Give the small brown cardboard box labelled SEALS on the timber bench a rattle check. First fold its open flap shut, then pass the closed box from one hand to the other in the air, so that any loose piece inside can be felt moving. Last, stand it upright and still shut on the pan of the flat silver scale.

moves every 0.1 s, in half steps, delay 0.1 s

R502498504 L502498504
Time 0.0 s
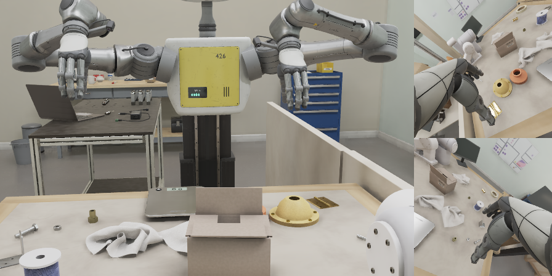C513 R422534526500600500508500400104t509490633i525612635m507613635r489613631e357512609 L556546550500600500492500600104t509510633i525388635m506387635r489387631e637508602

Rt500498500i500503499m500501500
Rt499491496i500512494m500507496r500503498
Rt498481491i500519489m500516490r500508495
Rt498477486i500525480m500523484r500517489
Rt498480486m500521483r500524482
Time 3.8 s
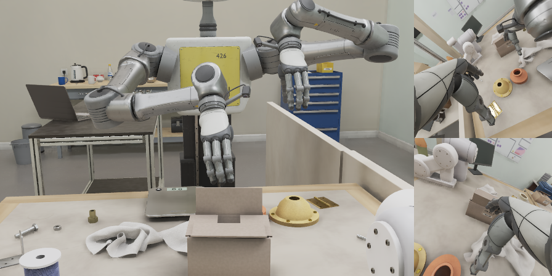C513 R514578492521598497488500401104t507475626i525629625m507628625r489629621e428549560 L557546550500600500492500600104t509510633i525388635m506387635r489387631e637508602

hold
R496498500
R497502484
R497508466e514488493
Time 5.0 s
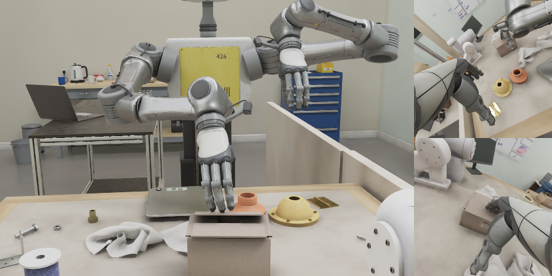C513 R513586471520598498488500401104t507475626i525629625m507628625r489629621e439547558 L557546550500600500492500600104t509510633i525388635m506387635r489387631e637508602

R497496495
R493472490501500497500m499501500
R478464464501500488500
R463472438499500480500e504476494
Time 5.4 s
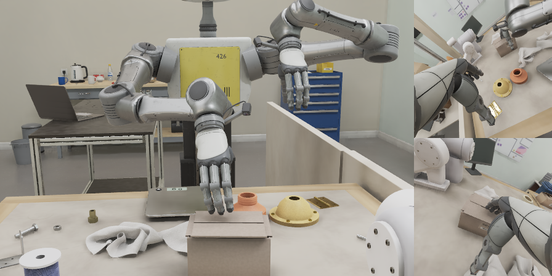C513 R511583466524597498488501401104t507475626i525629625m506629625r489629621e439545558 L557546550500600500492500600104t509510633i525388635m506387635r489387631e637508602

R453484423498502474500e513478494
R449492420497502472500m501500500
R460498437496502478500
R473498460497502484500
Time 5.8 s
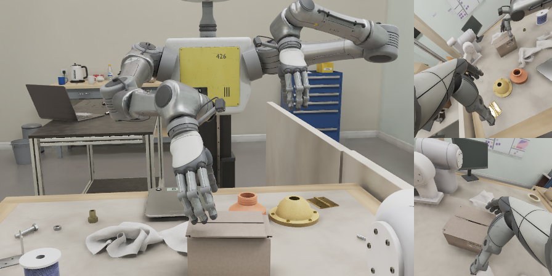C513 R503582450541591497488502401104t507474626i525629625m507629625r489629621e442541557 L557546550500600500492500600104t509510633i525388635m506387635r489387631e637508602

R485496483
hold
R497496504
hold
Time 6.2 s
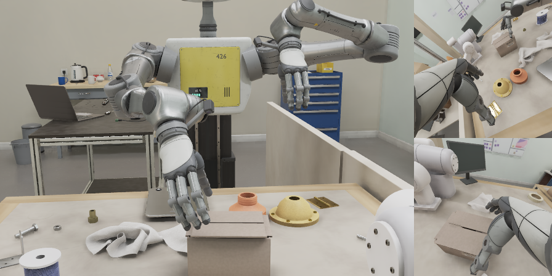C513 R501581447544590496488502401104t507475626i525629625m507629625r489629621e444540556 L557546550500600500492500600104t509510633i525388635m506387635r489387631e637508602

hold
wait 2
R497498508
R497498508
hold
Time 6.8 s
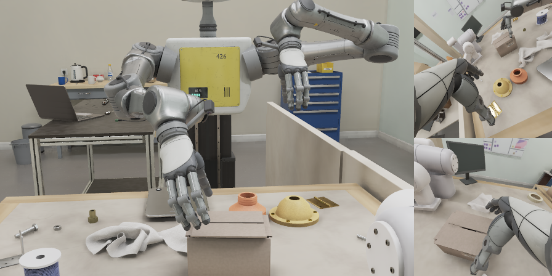C513 R501581448543590496488502401104t507475626i525629625m507629625r489629621e444540557 L557546550500600500492500600104t509510633i525388635m506387635r489387631e637508602

hold
R501516506
R504534504500498500500
R504546504
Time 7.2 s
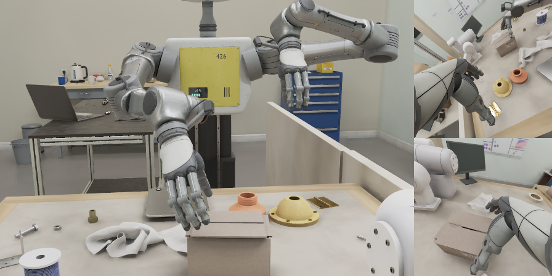C513 R502584448544590496488502401104t507475626i525629625m507629625r489629621e445542557 L557546550500600500492500600104t509510633i525388635m506387635r489387631e637508602

R504544504t500502500i500497502m500498501r500499501
R505540506t501505502i500493505m500495504r500496504
R503530505t501505501r500495504
R501516506t501504502i500495503m500495504r500494504
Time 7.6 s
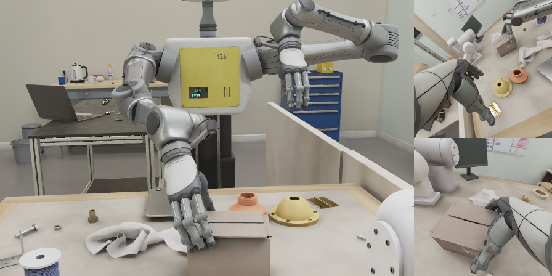C513 R503594447544590497489502401104t507478627i525624628m507626628r489627624e450545558 L557546550500600500492500600104t509510633i525388635m506387635r489387631e637508602

Rt500502501i500497501m500499500r500494504
Rt499506502i500494502m500498499r500498501
R497500508t499512503i500492502m500497499r500497501
Rt499520504i499488503m500494501r500495501
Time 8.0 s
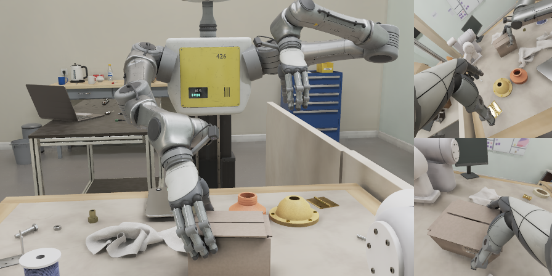C513 R504595447543590497488502401104t508484629i525619630m507622628r489622627e451545558 L557546550500600500492500600104t509510633i525388635m506387635r489387631e637508602

R499498507t499523504i499487504m500494502
Rt498519503i499488504
Rt498518502i499486504m500496501
Rt498519502i499484505m500496502
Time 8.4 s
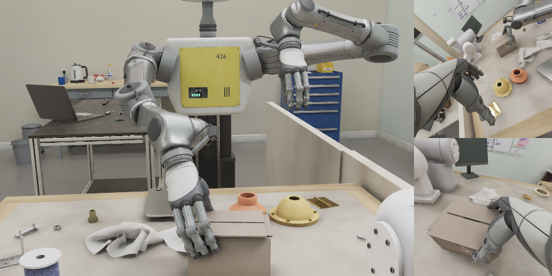C513 R504595447543590497488502401104t509494632i525616631m507616630r489619627e451545558 L557546550500600500492500600104t509510633i525388635m506387635r489387631e637508602

Rt498519502m500496502r500498501
Rt498520502i499484505m500496502
Rt498521502i499483504m500497501
Rt498521502
Rt497521502 Lt499504499i500495498m500498499
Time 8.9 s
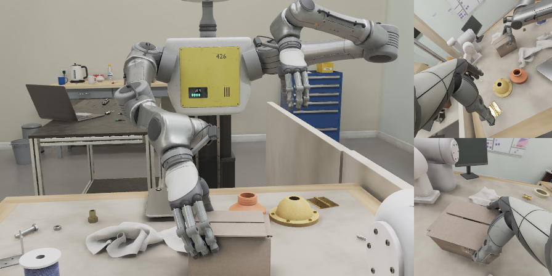C513 R504595447544590496488501401104t509493632i525614632m507615632r489618628e451545558 L557546550500600500492500600104t509510633i525388635m506387635r489387631e637508602

Rt497522502i499485504 Lt498513494i500486493m500489494r500494497
Rt497522502 Lt498522488i500475483m500480487r500486492
Rt497522502r501498501 Lt498523486i500474479m500474481r500479485
Rt497521502 Lt499516489m500484486r500480484
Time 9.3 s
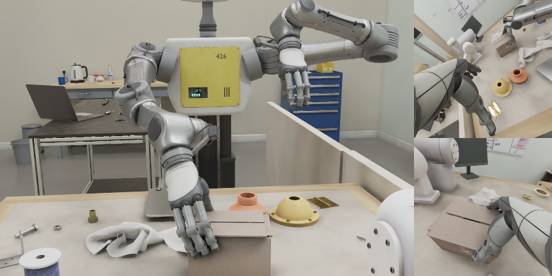C513 R504595447544590496488501401104t509493632i526615632m507615632r489618628e451545558 L557546550500600500492500600104t506531622i525365621m507367622r489373623e637508602

Rt497521502 Lt499508493i500493491m500492492
Rt497521501i498483504 Lt500503496i500498497m500496495r500493493
Rt497521501 Lm500497497r500495495
Rt497521501
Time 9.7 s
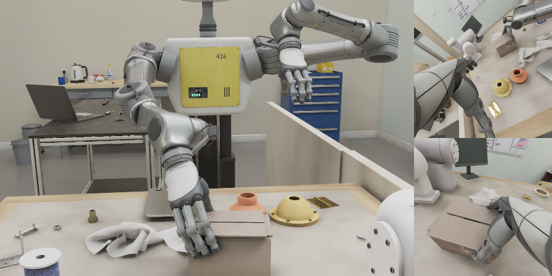C513 R504595447544590496488502401104t509494632i525615632m507615632r489618628e451545558 L557546550500600500492500600104t506539615i525358612m507358613r488359610e637508602

R497498508t496520501r500497501 L496498500i500502502m500502502r500502502
R498484510t496520501 L483500488500502504500t500496503i500505505m500506506r500507507
R496468511t496520501 L465502475500502509500t501493506i500508508m500509509r500510509
R492448515t496520501 L445504460500504513500t501491509i500510509m500510509r500508507
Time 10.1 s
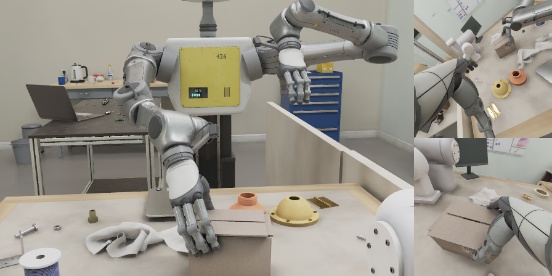C513 R504592448543590496488502401104t509494632i525616632m506615632r489618628e448545558 L553547547497600500493499600104t506536618i525363617m507363618r489364615e635510600

R490432525t496520501e455482495 L428504449500506518500i500505505m500505505r500505504
R485418537t496519501e438478497 L418504442499506521500t500498502i500506504m500505503r500504503
R479410548t496519501 L417504440499506521500t500497501i500501500m500501500
R475422568t495519501 L419506440497506521500t499496502i500503502m500502501
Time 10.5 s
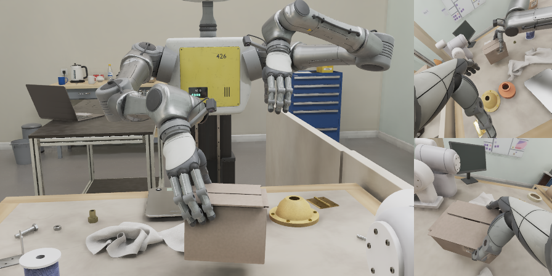C513 R501576455543590496488501401104t510494633i525616632m506616632r489618628e433542558 L537548534483599502498497600104t506530624i525370623m507370624r489370620e625516588

R471442586t495519501 L421506439498506523500t500501500i500500501m500501501
R467464596t495519500m501495500 L421506439498506523500t500499501i500499500m500499500
R465480600t495519500 L419506440498504523500t499495502i500503501m500502501
R464490603t495518500e420518533 L422508441497504521500t500500499i500501501m500501501
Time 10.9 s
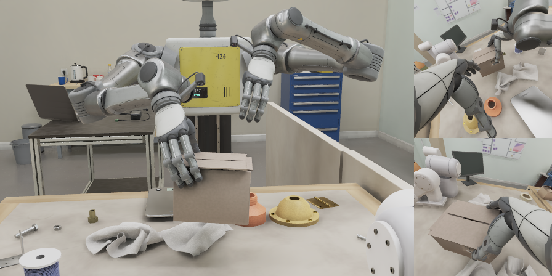C513 R495568474543590495487501401104t510495633i525617631m506616631r489619627e413546563 L519549521468595504502497600104t507526626i525371624m507370624r489371621e613523580

R464492603t494517500i499482505m501495501e424514535 L428506444498504519500t499500500i500502501m500501500
R464492603t494517500r500495502e429512537 L446504458499504516500t500503498i500499500
R466494604t494517500i498481505e433512540 L463502474497502513500
R469494600t494517500i498478505e441510538 L483500488
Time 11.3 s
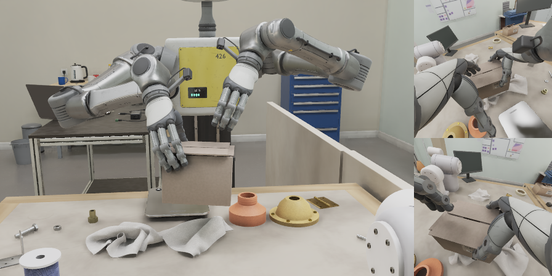C513 R487567495544590495488501401104t510495633i526618631m507616631r489619627e397550572 L506551511458590505506497600104t507524626i525371624m507372624r489371621e604528574

R471492595t494517500e446504535 Lm500500501
R478494573t493517500i498480505
R485496550t493517500i498483505r501494502
R493496526t493517500 L501498502
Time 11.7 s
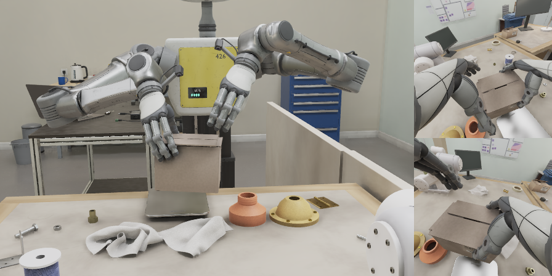C513 R482567511544590496488501401104t510495633i526617631m507616631r489619627e387551578 L505551510457590504506498600104t507524627i525371624m507371625r489371621e603528574

Rt493517500i498479505m502495501
Rt493516500i498477506
Rt493516500
Rt492516500i498480505
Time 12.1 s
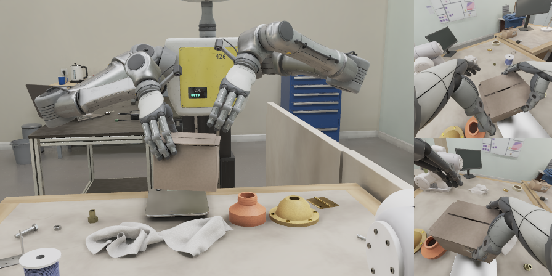C513 R481567512543590497488502401104t510495633i526618632m507616632r489619628e387551579 L505551510457590504506498600104t507524627i525371624m507371625r489371621e603528574

Rt492517500i498481505
Rt492517500i498480505 L502496504
R503496501t492517500 L503496505
Rt492517500 L503496505
R504498503t492517500i498481505
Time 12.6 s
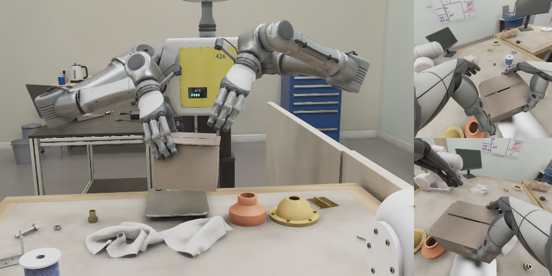C513 R481566512543590497488502401104t510495633i526617632m507616632r489619628e387550579 L505550511457590504506498600104t507524627i525371624m507371625r489371621e603528574

Rt492517500
Rt492517500
R499496503499500498500t492516500i498480505 L497502504
Rt492516500 L491514504501500502500
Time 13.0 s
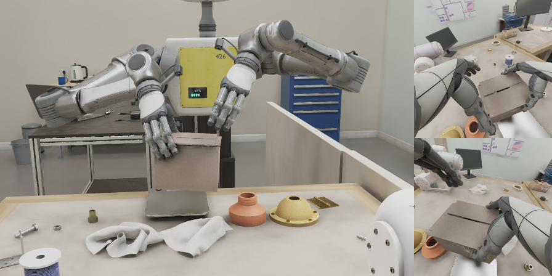C513 R482567512543590497488502401104t510495633i526617632m507616632r489619628e387551579 L506550511457590504506498600104t507524627i525371624m507371625r489371621e603528574

Rt492516500 L482530504500500504500
Rt492516500 L475544503501500506500
Rt492516500 L471552505501502506500
Rt491516499 L476548505
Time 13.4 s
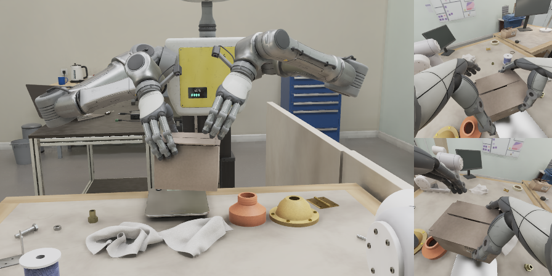C513 R481567512544590496488502401104t510495633i526617632m507616632r489619628e387551579 L501558511454589505506497600104t507524627i525371624m507371625r489371621e601534574

Rt491516499 L482542504499500503500t500499500i500503502m500503502r500502502
R502496504t491516499 L488532504t501496501i500506504m500505504r500504503
Rt491516499r500494502 L494526505m500505504r500504504
Rt491516499 L497512504t500497501i500505503m500505503r500505503
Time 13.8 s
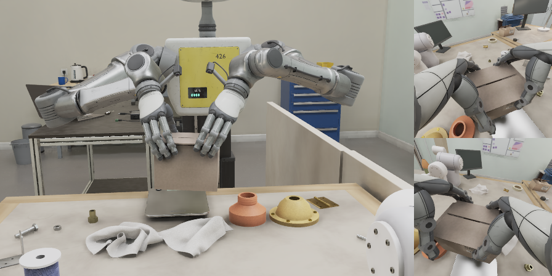C513 R482567512544590496488502401104t510495633i526617632m507616632r489619628e387551579 L497567511452588505506498600104t508521627i525375627m507375628r489374623e599539574

Rt491516499 Lt500496501i500502501m500502500r500506504
Rt491516499i498479505 Lt499490503i500505502m500502500r500506503
Rt491515499r501494502 L502498504t499484504i500508503m500503500
Rt491515499 Lt499477505i500513504m500506501r500504501
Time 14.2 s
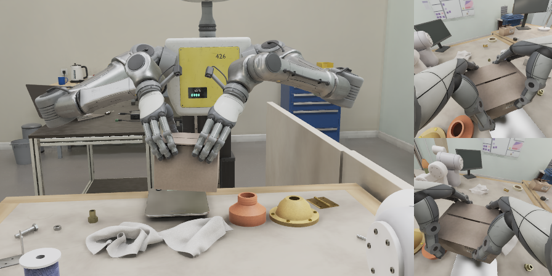C513 R482567512544590497489502401104t510495633i526617632m507616632r489619628e387551579 L497568511452588505506498600104t509514630i525379629m506379630r489380627e599539574

Rt491516499 Lt499479503i500512503m500506501
Rt491515499 Lt498483502i499513504m500506502r500503501
Rt491515499r500494502 Lt498484501i499513504
Rt491515499 Lt498484501i499514504m500506502
Rt491515499 Lt498482501i499515504r500502501
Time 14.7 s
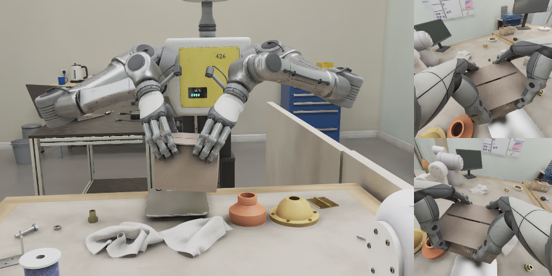C513 R482567512544590497489502401104t510495633i526617632m508616632r490618628e387551579 L497568511452588505506498600104t510504632i525384631m506384631r488383628e599539574

Rt491515499 Lt498482502
Rt490515499i497479505 Lt498481501r500502501
Rt490515499m501496500 Lt498481501
Rt490515499 Lt498481501r501503501
Rt490515499i498480505 Lt497481501
Rt490515499 Lt497481501
Rt490515499i498479505 Lt497481501
Rt490515499 Lt497481501
R501498502t493509500i498486504m500497500r500496501 Lt497481501
Rt498502500i500497501m500499500r500499500 Lt497481501
R501498502t500499500i500501500m500501500r500501500 Lt497481501
Rr500501500 Lt497480502i500514505
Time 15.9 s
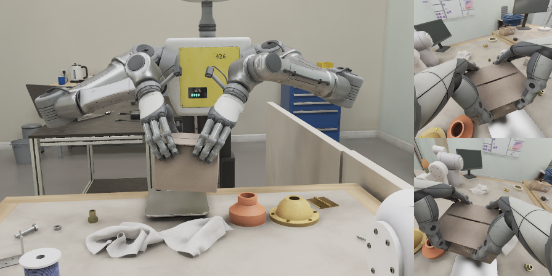C513 R482567512544590497489502401104t509494633i526618631m507616631r489618627e387551579 L497568511452588505506498600104t510504632i525384631m506384631r489383628e599539574

R501498502i500500499m500501499r500501499 Lt497480501m500505501r500502501
Rt500501500m500502498r500501499 Lt497480501
Rt500499500i500503497m500504497r500504497 Lt497479501i499515504
Rt499494499i500508495m500509495r500508495 Lt497479501r500503501
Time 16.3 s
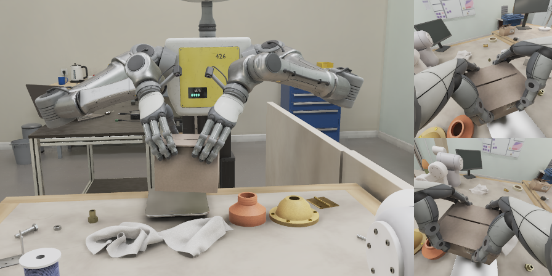C513 R482567512544590496488502401104t509491632i526619630m507618630r489620626e387551579 L497568511452588505506498600104t510505632i525383631m506384632r489383629e599539574

Rt498487495i499511493m499512493r500511492 Lt497479501m501505501
Rt498482492i499513491m499514491r500511492 Lt497479501
R502492504i499510493m499511493r500509493 Lt497479501
R497476504t499494497i500505496m500505496 Lt497480501
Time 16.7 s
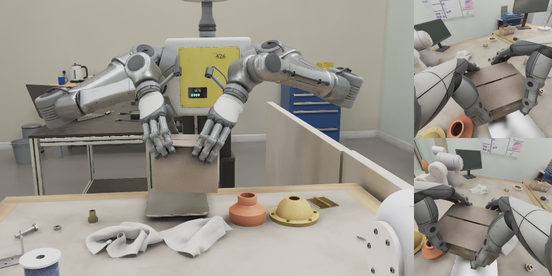C513 R482567512544590496488502401104t507475626i525632621m507633621r489633617e387551579 L497568511453588505506498600104t510504633i525383631m506384632r489383629e599539574

R493458504t500499499i500500499m500501500r500501499 Lt497480501
R488442504i500498502m500498502r500499501 Lt497480501i499516504
R477434503i500498502m500498502r500498502 Lt497480501
R453440505501498502500t500500501i500497502m500497502r500497503 Lt496480501
